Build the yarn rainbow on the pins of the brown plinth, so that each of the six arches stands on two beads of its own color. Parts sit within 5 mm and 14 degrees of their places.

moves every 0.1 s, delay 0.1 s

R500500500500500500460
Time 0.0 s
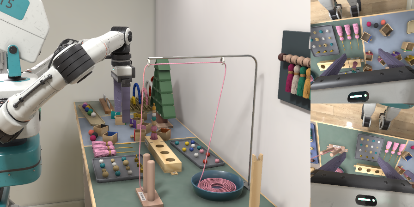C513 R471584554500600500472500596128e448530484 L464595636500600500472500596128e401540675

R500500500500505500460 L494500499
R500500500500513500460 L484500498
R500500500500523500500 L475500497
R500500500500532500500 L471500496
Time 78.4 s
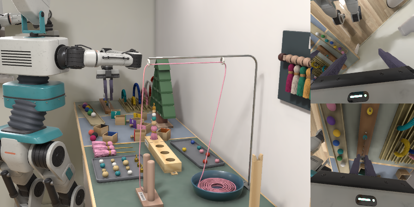C513 R432620771505598479597500525017e471556723 L342567801500600500406500535128e270512783

hold
hold
R500504500
R500509500
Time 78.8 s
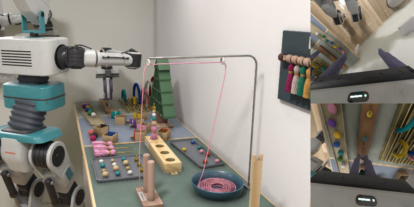C513 R432620772505598480597500525017e471556723 L342567801500600500406500535128e270512783

R500511500
R500511500
R500514500
R500517500
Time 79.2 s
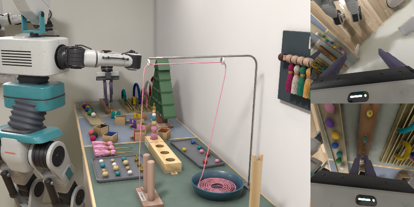C513 R432625772505598480597500525017e470559723 L342567801500600500406500535128e270512783

R500516500
R500512500500500500510
R500507500
hold
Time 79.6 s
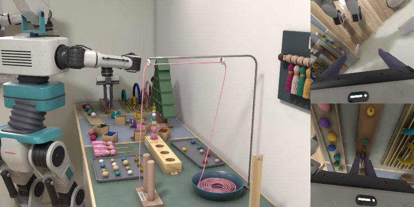C513 R432631772505598480597500525017e470561723 L342567801500600500406500535128e270512783

hold
hold
hold
hold
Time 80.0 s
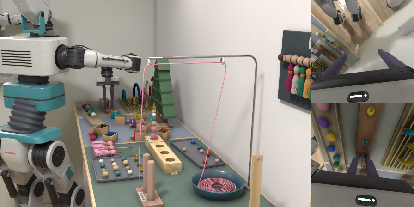C513 R432632772505598480597500525027e470561723 L342567801500600500406500535128e270512783

hold
R500486500
R500472500
R500463500
R500459499e502469502
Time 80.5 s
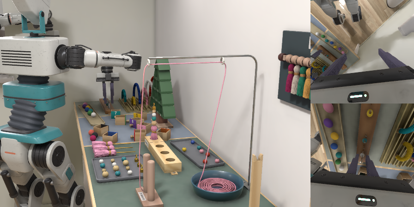C513 R432624772505598480597500525027e470559723 L342567801500600500406500535128e270512783

R502453496500501500500e504458498 Le500501500
R503449492501503500500e506456490
R506451484503505500500e510465481
R510457476505506500500e516476469
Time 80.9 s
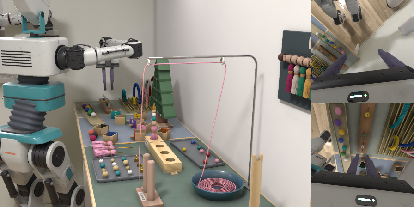C513 R433603770504598482598500522027e472543721 L342567801500600500406500535128e270513783

R516470467506508501500
R521482460507510502500
R523492456507511502500
R524499454506510501500
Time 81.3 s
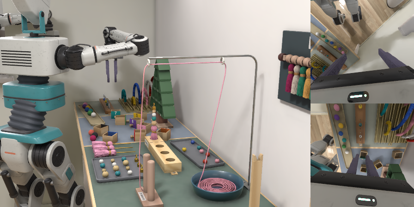C513 R442591752501600494600500507027e483538695 L342567801500600500406500535128e270512783

R526503455505510501500
R527504455505510502500
R527505455505510502500
R527505455504510501500
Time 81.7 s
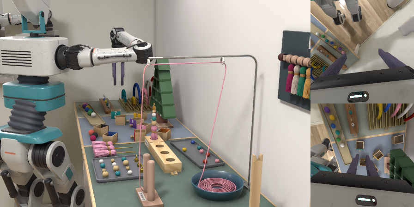C513 R452592734498600502600502494027e486542672 L342567801500600500406500535128e270512783

R528504456503510501500
R529504456503510501500
R530504456502510501500
R529504455502510501500
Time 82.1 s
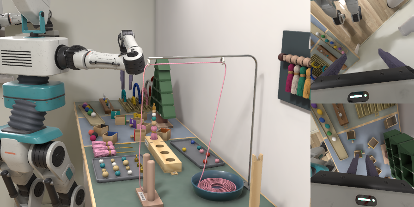C513 R466594713497600510597505477027e474551636 L342567801500600500406500535128e270512783

R529504456502510501500
R529503456502510501500e461496458
R530503456501510501500e461481463
R531502456500510501500e466482471
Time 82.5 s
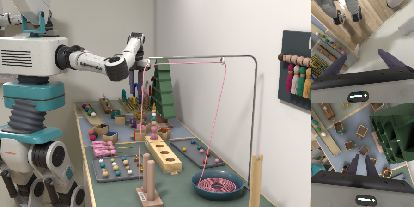C513 R477595695496599513593508464027e461553620 L342567801500600500406500535128e270512783

R531502456500510501500
R531503456500510500500
R530504456500511500500
R530505456500511500500e486503493
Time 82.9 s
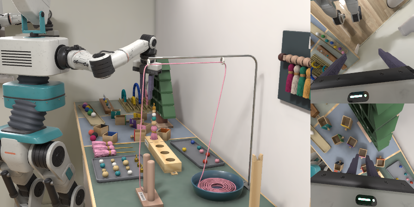C513 R490596676497599515586510451027e448549610 L342567801500600500406500535128e270512783

R530507456499511500500e489503494
R530508456499511500500e495501498
R530510456498511500500e496500498
R529513456498512499500e498499499
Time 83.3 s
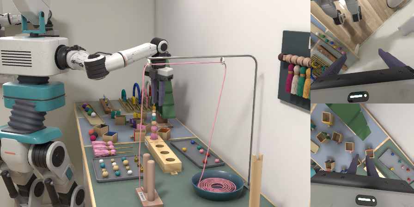C513 R505600654499599515575511435027e442549607 L342567801500600500406500535128e270512783

R528516457498512498500e500501500
R528519457498512498500e501504501
R527523458498513498500e501505501
R525526460498512497500e504506502
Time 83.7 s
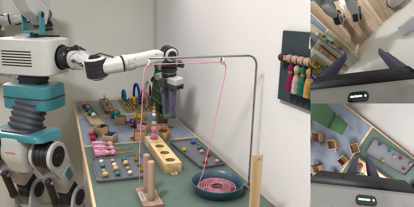C513 R517608634503599512562508422027e443551608 L342567801500600500406500535128e270512783

R524529462497512496500e503509502
R523531463497512496500e504510503
R521531465498511496500e506511504
R519529470498509496500e508512505
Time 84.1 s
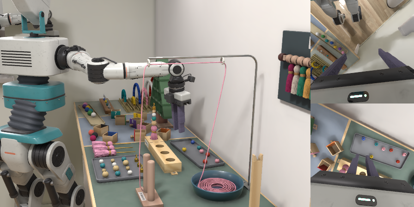C513 R525620619508599509549504413027e444554609 L342567801500600500406500535128e270513783

R513521480498506497500
R508512490499503498500
R504505495499502499500
R502503498
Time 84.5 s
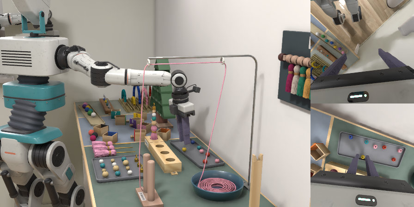C513 R530628611512599506542501409027e447557610 L342567801500600500406500535128e270512783

R502502500
hold
hold
hold
R500510500
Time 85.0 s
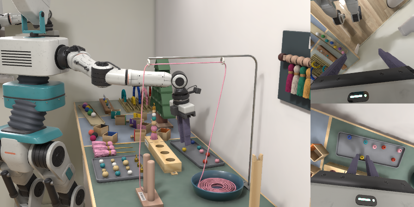C513 R531628611512599506542500409027e447558611 L342567801500600500406500535128e270512783

R500519500
R500519500
R500514500
R500507500500500499500
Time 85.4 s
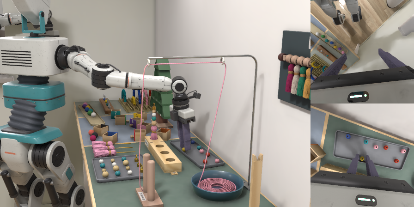C513 R531634611512599506542500409027e448560611 L342567801500600500406500535128e270512783

hold
hold
R500500500500500500485
R500500500
hold
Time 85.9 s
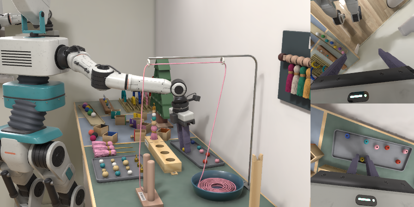C513 R530636611513599506542500409027e447561611 L342567801500600500406500535128e270512783

hold
hold
hold
hold
R500500500500500500493
R500500500500500500504
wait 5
R500486500
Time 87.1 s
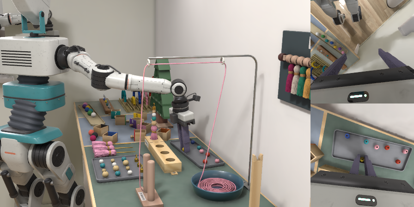C513 R530636611513599506542500409017e447561611 L342567801500600500406500535128e270512783

R500470501
R498458504e497485496
R496452508501498501500e498484497
R494451514502496501500e497481497
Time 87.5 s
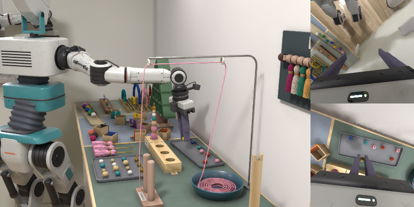C513 R530622612513599506542500409017e446556610 L342567801500600500406500535128e270513783

R491452520503495501500e496482497
R487456528504493501500e497487497
R484462534505492501500e496491497
R481470540505490501500
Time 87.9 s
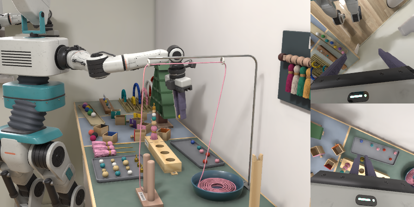C513 R525600624511599513551505414017e444548608 L342567801500600500406500535128e270512783

R478477544506489501500
R475484546507488502500
R473490547507488502500
R472495548507487501500e496510498
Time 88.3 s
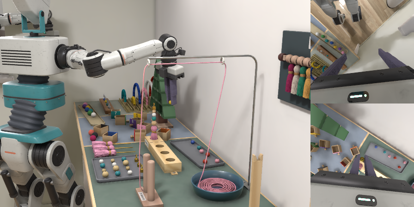C513 R514592644507597522565512425017e441548607 L342567801500600500406500535128e270512783

R471499549507487500500e497514499
R471503548507488501500e497514499
R471506547506488501500e499510500
R471509547506488501500e501511501
